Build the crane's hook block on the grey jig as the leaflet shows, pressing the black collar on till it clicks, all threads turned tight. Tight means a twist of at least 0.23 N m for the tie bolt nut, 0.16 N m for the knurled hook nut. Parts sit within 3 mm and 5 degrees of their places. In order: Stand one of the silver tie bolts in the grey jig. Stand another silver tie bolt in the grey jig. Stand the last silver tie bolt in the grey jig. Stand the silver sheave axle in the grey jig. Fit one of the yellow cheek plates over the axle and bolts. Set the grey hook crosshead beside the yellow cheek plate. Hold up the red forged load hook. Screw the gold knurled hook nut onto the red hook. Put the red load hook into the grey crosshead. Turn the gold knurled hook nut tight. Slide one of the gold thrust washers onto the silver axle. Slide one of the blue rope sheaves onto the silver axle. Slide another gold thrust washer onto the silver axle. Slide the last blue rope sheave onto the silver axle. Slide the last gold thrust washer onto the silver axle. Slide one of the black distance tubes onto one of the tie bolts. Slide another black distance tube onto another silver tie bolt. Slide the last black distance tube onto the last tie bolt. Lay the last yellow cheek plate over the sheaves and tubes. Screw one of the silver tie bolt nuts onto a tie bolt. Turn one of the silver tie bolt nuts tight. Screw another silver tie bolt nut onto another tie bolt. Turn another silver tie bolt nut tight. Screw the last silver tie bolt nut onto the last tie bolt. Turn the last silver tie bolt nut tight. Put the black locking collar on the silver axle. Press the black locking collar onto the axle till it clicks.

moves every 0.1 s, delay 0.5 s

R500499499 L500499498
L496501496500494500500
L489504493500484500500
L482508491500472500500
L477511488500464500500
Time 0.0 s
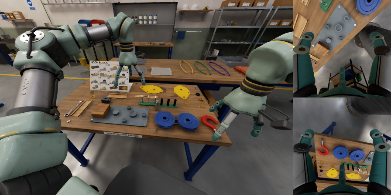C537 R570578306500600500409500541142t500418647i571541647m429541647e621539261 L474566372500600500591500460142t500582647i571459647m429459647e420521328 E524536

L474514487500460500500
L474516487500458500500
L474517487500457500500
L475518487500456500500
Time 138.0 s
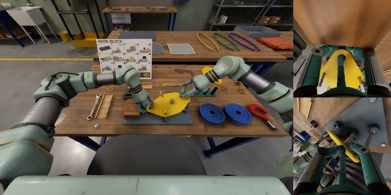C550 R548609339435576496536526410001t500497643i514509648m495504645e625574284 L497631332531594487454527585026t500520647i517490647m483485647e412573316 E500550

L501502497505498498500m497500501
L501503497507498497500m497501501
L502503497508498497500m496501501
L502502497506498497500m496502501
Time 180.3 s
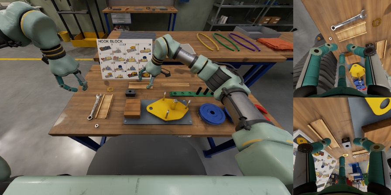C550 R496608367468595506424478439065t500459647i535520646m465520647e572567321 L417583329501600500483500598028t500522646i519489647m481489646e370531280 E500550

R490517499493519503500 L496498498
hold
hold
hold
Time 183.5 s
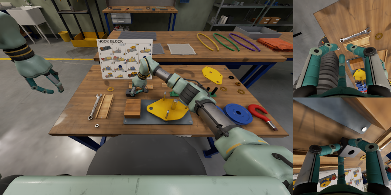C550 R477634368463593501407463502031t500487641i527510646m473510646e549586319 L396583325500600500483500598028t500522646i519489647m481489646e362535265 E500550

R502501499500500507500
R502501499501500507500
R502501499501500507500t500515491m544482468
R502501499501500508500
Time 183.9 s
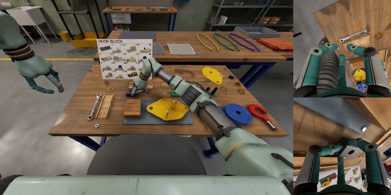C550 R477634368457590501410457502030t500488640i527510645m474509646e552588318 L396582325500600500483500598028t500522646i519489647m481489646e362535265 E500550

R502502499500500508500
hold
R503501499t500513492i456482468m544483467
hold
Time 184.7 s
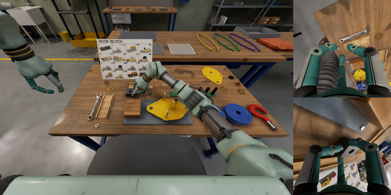C550 R477634368445583501417445501028t500490639i527510645m474509646e556594315 L396582325500600500483500598028t500522646i519489647m481489646e362535265 E500550

R502488499
R502476499
R501464499
R500460498501494498500t500512493i455484466m546484466
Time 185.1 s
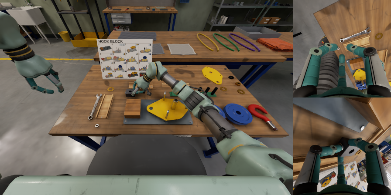C550 R477634368445583501417445501028t500490639i527510645m474510646e556595315 L396582325500600500483500598028t500522646i519489647m481489646e362535265 E500550

R501462498501487495500
R501469498501481492500
R501473498501478490500t500511494i454484466
R502477498502477489500
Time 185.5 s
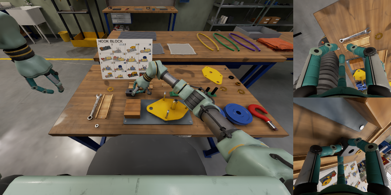C550 R477632368445584501416445502028t500489640i527509645m474509646e557594315 L396582325500600500483500598028t500522646i519489647m481489646e362535264 E500550

R502478497503477489500
R503478496504477489500
R504478495504477489500
R504479494505477490500t500510495i454484465m547485465
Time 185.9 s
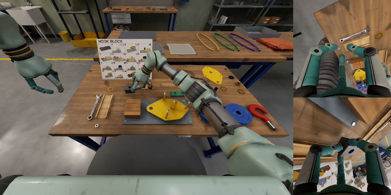C550 R477622368451587495414451490028t500489640i527509645m474509646e555584319 L396582325500600500483500598028t500522646i519489647m481489646e362535264 E500550

R505480493506477490500
R506480492506477490500
R506481491507477490500
R507481491507477491500
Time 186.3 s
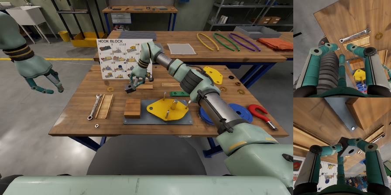C550 R478616367465593487413462467028t500489640i527509645m474509646e547571322 L396582325500600500483500598028t500522646i519489647m481489646e362535264 E500550

R507482490508477492500t500509495i453484464m547485464
R508482489508477492500
R508483488509477493500e502488501
R509484488509477493500t500508496e506489500
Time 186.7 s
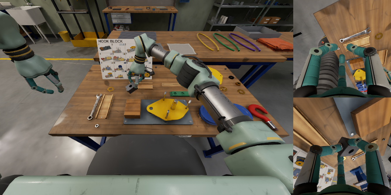C550 R479611365480597486421475444028t500489640i527509645m474509646e541561322 L396582325500600500483500598028t500522646i519489647m481489646e362535264 E500550

R510485487510476494500e511490501
R510486487510476494500e514488500
R510487486511476495500t500508497i453485464e515487501
R511487486511477496500m548485463
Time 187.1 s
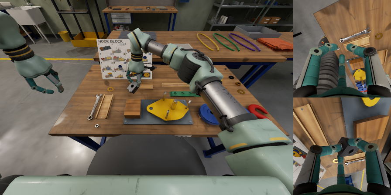C550 R481606363492599491436488424028t500489640i527509645m474509646e540554323 L396582325500600500483500598028t500522646i519489647m481489646e362535264 E500550

R511488486511477497500t500507497
R512489485511477497500
R512489485511477498500
R512490485512477498500m548486464
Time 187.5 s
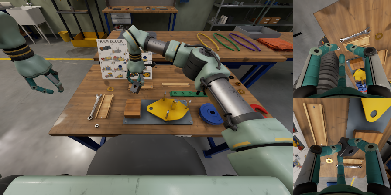C550 R484603360500600501457501410028t500489640i526509645m474509646e544551323 L396582325500600500483500598028t500522646i519489647m481489646e362535264 E500550

R512491485511477499500
R512492484511477500500
R512493484511477501500t500506497
R513493484512477502500
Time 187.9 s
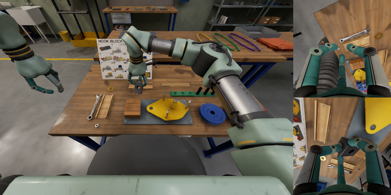C550 R487600356502599514481515403029t500489640i527509645m474509646e551547323 L396582325500600500483500598028t500522646i519489647m481489646e362535264 E500550

R513494484512477503500
R513495484512477503500i453486464
R513496484511477504500t500506498
R514497484511476504500
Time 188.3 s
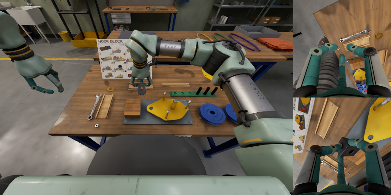C550 R491598353498596527506527404029t500489640i527509645m474509646e560546323 L396582325500600500483500598028t500522646i519489647m481489646e362535264 E500550

R514498484511476505500t500505498m548487464
R514499484511476506500
R513500484510477507500
R513501484509477508500i453486465
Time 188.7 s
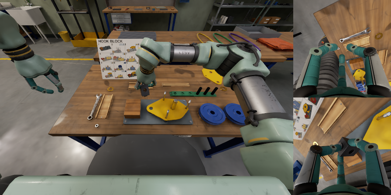C550 R494597349487592538529540413029t500489640i527510645m474509646e570546321 L396582325500600500483500598028t500522646i519489647m481489646e362535264 E500550

R513501485509477508500m547487465
R513502485509477509500
R513503486509477509500
R513505486508477510500m548487464
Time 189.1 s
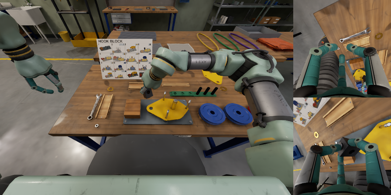C550 R497598344472585544547552429029t500489641i527510645m474510646e583550318 L396582325500600500483500598028t500522646i519489647m481489646e362535264 E500550

R513506487507477510500t500504498i452487464
R512507487506476511500m547487465
R511508488506476511500i453487465
R510510490505476512500
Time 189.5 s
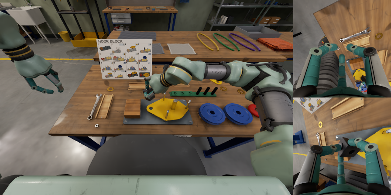C550 R500599340454578542557563447029t500489641i527510645m474510646e596558313 L396582325500600500483500598028t500522646i519489647m481489646e361535264 E500550

R509511491505477512500
R508512493504477513500
R507513495503477513500
R505513497503478513500t500503499i452487465
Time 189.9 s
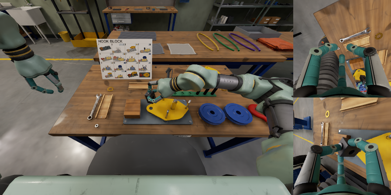C550 R503602336436569533561572467029t500489641i526510645m474510646e608567304 L396582325500600500483500598028t500522646i519489647m481489646e361535265 E500550

R504512498502479512500
R502507498502485509500
R501502498501491506500i453488465m548488465
R500499498501496503500
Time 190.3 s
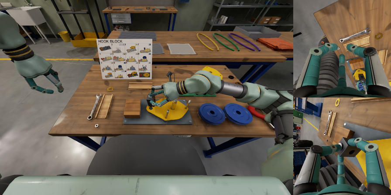C550 R505606333421559517557581486029t500489641i527510645m474510646e616573296 L396582325500600500483500598028t500522646i519489647m481489646e361535265 E500550

hold
hold
R501497498
Ri452488465
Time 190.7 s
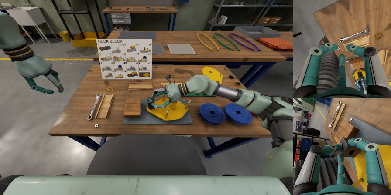C550 R506610332413549501549587498029t500488641i526510645m474510646e617580293 L396582325500600500483500598028t500522646i519489647m481489646e361535264 E500550

hold
Rt500502499
R502497499
R503497500
hold
Ri452489465
hold
